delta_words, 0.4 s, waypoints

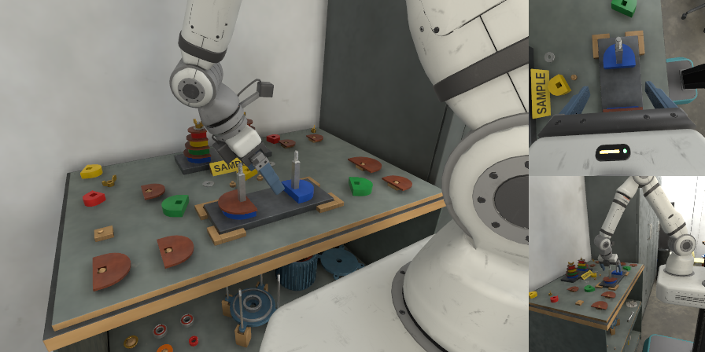R -5 285 555, 45 87 22, 45 -1 -89, 102. Base. Camera 372, -1 46 89, 100 1 0

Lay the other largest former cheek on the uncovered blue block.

R right 124 up 7 away 89 tipaway 0 B500500500
